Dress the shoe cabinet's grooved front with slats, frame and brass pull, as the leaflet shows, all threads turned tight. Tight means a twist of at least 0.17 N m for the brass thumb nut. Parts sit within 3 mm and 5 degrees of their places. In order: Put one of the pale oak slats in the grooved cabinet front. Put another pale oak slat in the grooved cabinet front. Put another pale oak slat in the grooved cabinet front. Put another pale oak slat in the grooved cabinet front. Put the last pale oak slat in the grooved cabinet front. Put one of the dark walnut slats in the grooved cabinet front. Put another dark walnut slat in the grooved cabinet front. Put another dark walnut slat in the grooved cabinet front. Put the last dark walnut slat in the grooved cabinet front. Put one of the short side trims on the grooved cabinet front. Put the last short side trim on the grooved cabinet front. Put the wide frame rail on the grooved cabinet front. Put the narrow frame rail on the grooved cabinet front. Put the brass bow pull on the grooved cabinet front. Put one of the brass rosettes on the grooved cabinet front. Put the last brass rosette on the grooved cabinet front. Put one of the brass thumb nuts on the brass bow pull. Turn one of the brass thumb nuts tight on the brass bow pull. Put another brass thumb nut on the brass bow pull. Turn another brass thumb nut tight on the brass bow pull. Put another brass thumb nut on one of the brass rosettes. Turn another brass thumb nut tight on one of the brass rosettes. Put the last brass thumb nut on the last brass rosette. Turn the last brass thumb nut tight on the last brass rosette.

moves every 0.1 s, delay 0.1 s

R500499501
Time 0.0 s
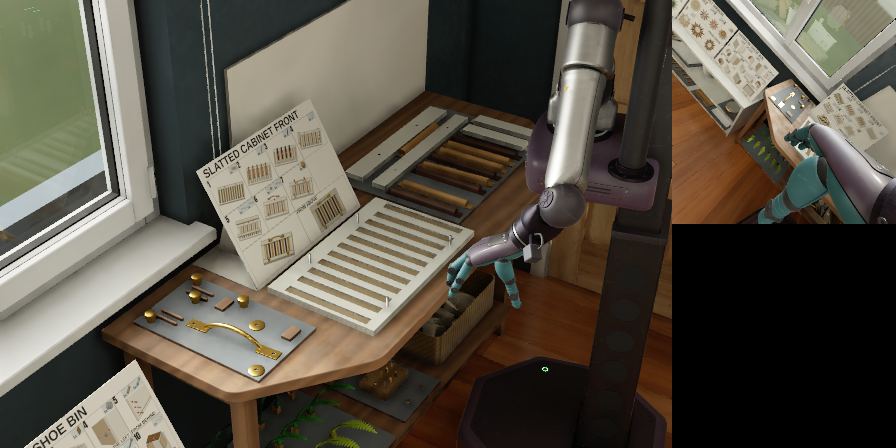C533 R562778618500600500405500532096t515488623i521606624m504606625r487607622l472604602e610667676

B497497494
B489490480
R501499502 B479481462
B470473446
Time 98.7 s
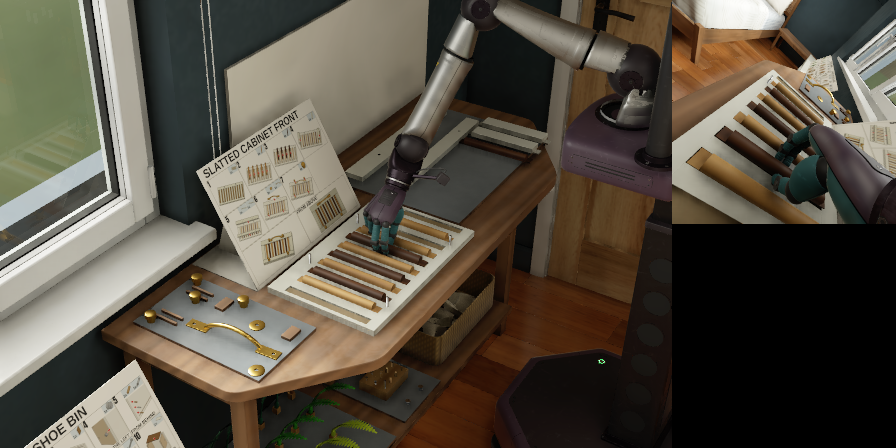C533 R523833740495600499446497416018t515530624i524563625m507562626r490542556l478542550e576704780

Ri500502500
Rt500499500
Rt500499500
hold
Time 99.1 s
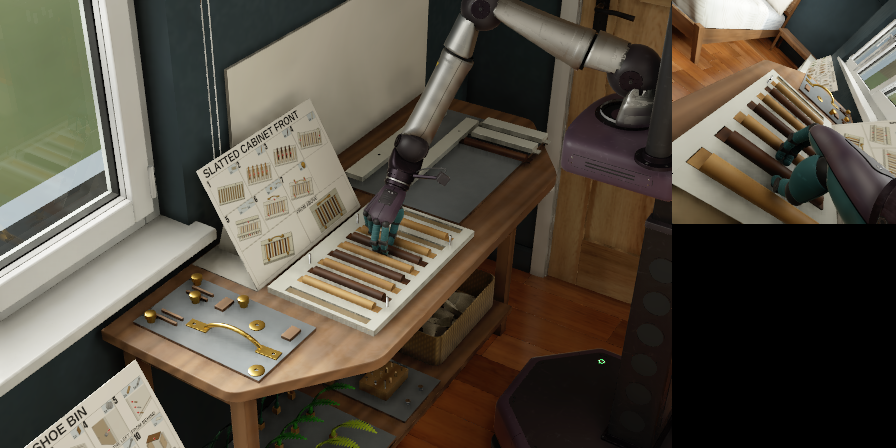C533 R523833740495600499446497416021t515529624i524565625m507564625r490542556l478542550e576704780

R502493501e503496504
R504483504e506486503
R511477514t500497500i500503500m500504500r500499502l500499501
R520478530r500499504l500499503
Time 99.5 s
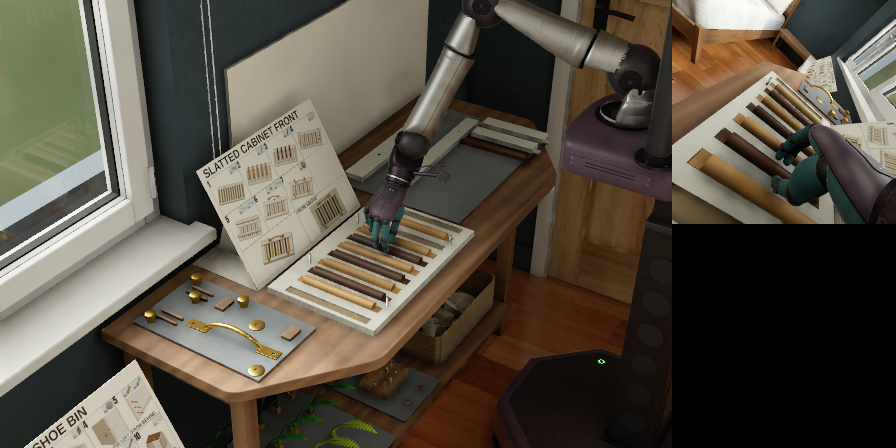C533 R525828742495600499446496416024t515527624i524566625m507567625r490542557l478541551e578701782

R530485544i500503500l501498506
R536491553r500499506l500499504e523485531
R539496556r500499505e524490533
R540499558500500499500r500499505l500500502e525491532
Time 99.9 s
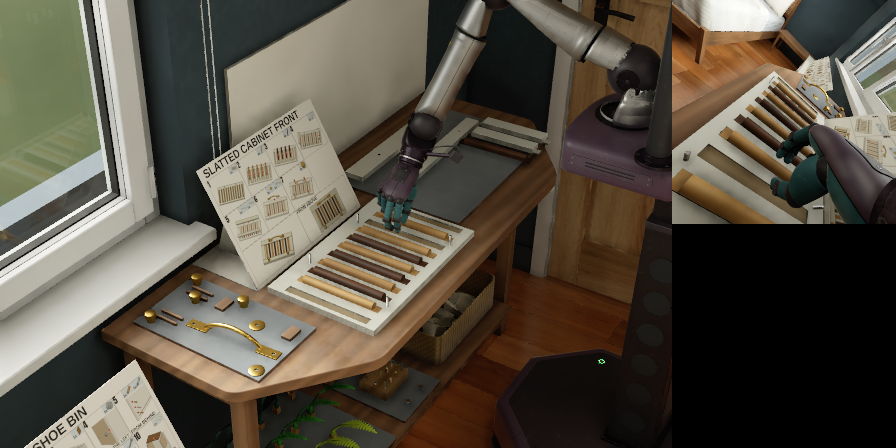C533 R536825759495600499446496416028t515526624i524568625m507568625r490540563l478540556e586695791

R540500558r500500502e524494529
R539499557r500500502e524494527
R539499557l500500502e523496525
R539499557499500499500e523496523
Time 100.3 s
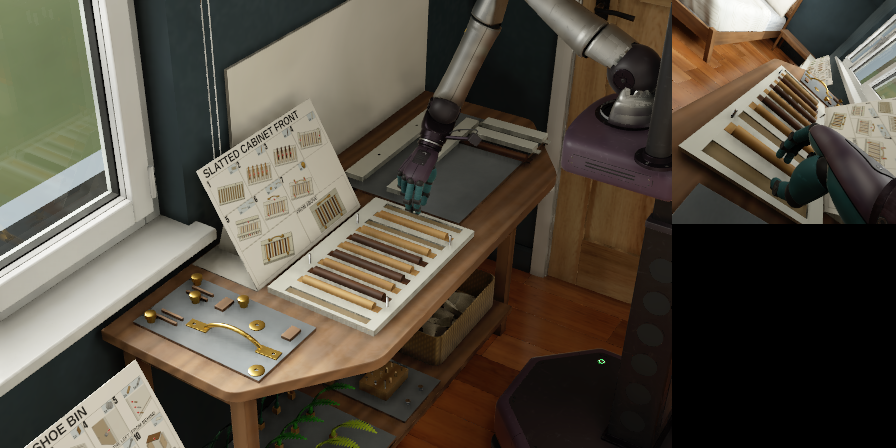C533 R547825776495600499446497416028t515526624i524568625m507569625r490540566l478540558e594693801

R540500558e522498521
R540500558e521499520
R539499558l501499501e521501520
R539499558e521502519
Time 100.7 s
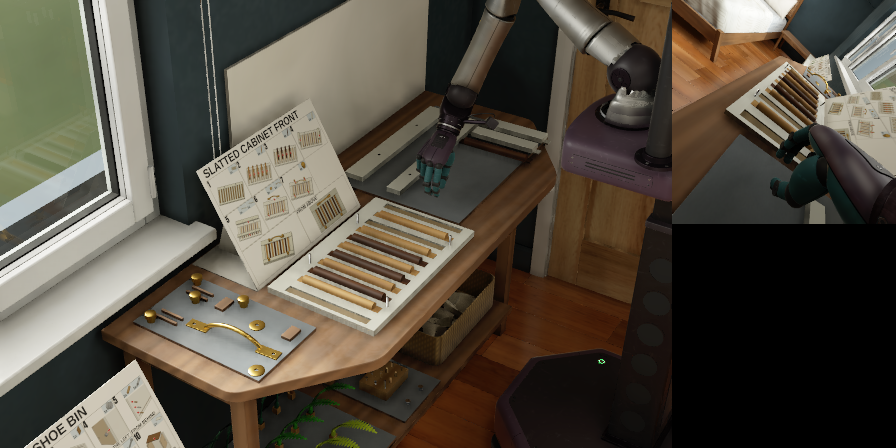C533 R562825798496600498446496416028t515526624i524568625m507569625r490540566l479539559e602692808

R539500557500500499500e521504519
R539500557e520506518
R539500557e519508518
R539499557500501499500e519510518
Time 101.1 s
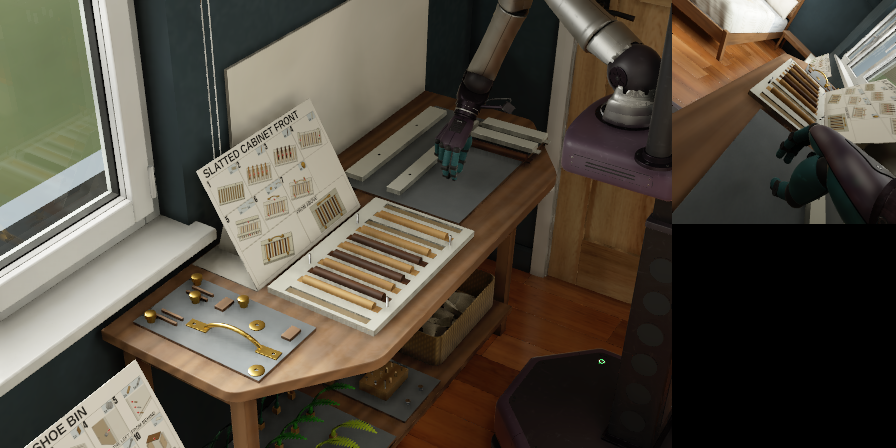C533 R573825815497600498446496416028t515526624i524568625m507569625r490540566l479539560e609694815

R539499557e520511518
R539499557e520515519
R539500557500500499500e520518519
R539499557e520519518
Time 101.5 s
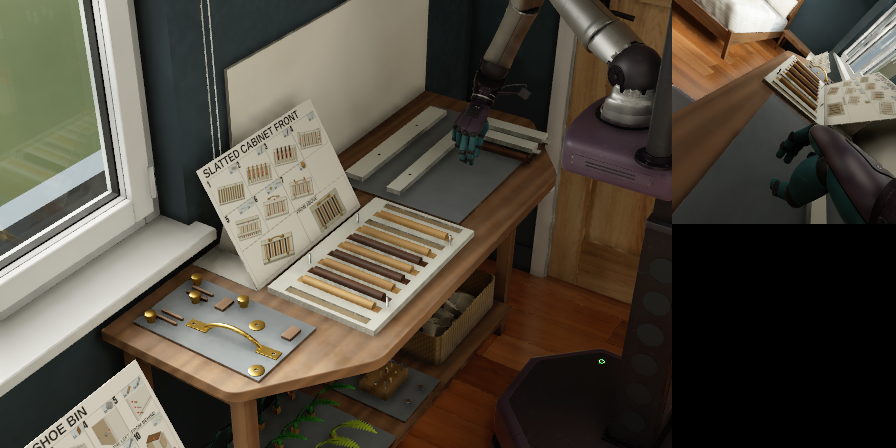C533 R586825834497600498445497417028t515526624i524568625m507569625r490540566l479539560e616698821

R539500556e521522518
R538500555e521523517
R532504547e518526516
R524511534500500499500e514527513
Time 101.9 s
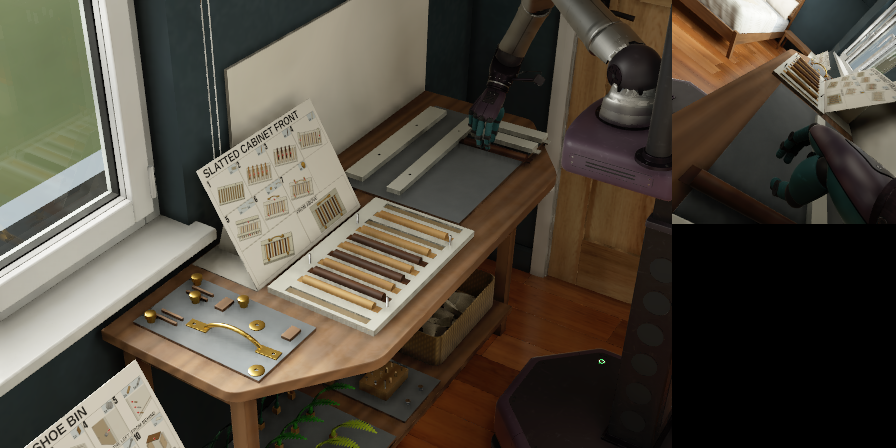C533 R599826854498600497445496417028t515525624i524568625m507569625r490540566l479539560e623705827

R514513519e508523509
R506510508e504515505
Re499506501
hold
